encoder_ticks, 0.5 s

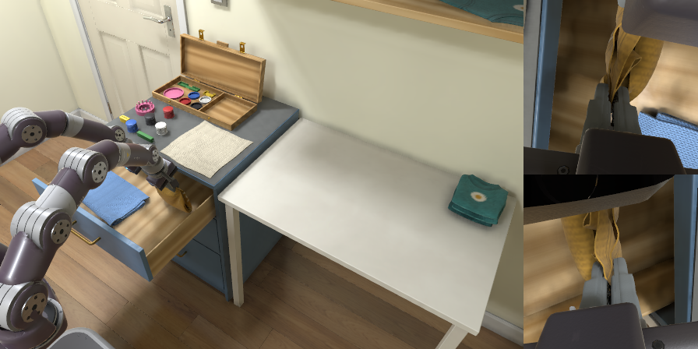R joints -17 57 8 63 -9 30 -67, 649 -30 767, 37 3 -93, 93 0 37, 8. L joints -7 57 6 68 30 27 -110, 654 67 769, 36 -27 -89, -93 0 -37, 7. Torso joints 577. Base. Camera 10 -854 1751, 60 42 -68, 57 -82 0
1858,2702,2144,2765,1947,2386,1286,8,1971,2699,2121,2827,2387,2360,792,7,577,0,0,2048

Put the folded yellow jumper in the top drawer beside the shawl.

1852,2699,2182,2799,1917,2316,1323,7,1968,2693,2173,2849,2469,2300,705,7,577,0,0,2048
